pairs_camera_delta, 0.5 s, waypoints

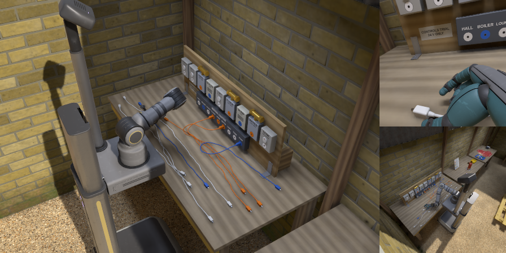R -187 -72 2133, -26 -4 97, 95 -21 24, 28, tips 12 11 105, 13 67 105, 5 37 62. Base. Camera 1318, -1 -78 -63

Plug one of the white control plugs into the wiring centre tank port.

position x=-7 y=+1 z=+32 rotation rx=+0.0 ry=+0.0 rz=+0.1 grip=-11 thumb thumb_x=+0 thumb_y=+8 thumb_z=+0 index index_x=+0 index_y=-9 index_z=+0 middle middle_x=+0 middle_y=+0 middle_z=+0 | base forward=+0 left=+0 turn_left=+0.0
